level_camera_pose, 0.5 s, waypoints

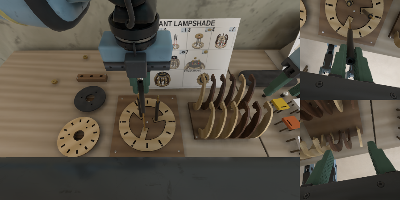R 356 284 214, 0 100 0, 100 0 0, 60. L -21 240 191, 0 100 -1, 100 0 1, 13. Base. Head 0 57. Camera 533, 0 84 54, 100 0 0
R589571303500600500600500500060 L495560298500600499600500501013 B500500500 E500500

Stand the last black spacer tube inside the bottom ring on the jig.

L495585297500600499600500501000
